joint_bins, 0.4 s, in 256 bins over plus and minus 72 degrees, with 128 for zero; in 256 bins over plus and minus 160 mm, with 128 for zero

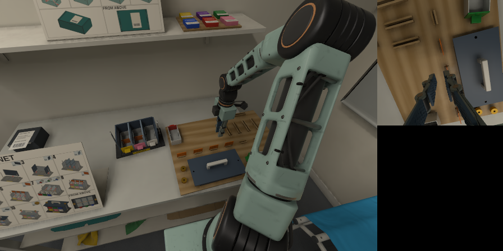R joints 40 37 28 107 -25 42 89, 482 -143 128, 0 1 -100, -100 -6 0, 20. Torso joints 424. Base. Head -12 47. Camera -2 118 740, 66 -14 -73, -21 -98 0

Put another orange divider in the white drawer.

135 138 122 126 123 120 121 37 128 128 128 128 128 128
